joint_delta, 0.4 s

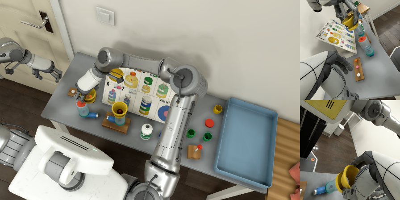R joints 111 25 -105 92 -19 50 77, 416 174 1065, 5 15 -99, -87 49 3, 39, tips 14 24 133, 26 80 135, 7 79 135, -11 46 60. L joints 11 106 -20 125 127 -45 -49, 446 410 996, 0 0 -100, -38 92 0, 62, tips 12 -11 134, 26 -89 135, 7 -90 135, -11 -43 71. Torso joints 730. Camera -1 -180 2070, 45 8 -89, 36 -93 9

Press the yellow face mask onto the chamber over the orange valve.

R480433493469503460500485t501530492i498483497m499482493r500499501 L500500500500501500500501t500500500i500500500m500501500
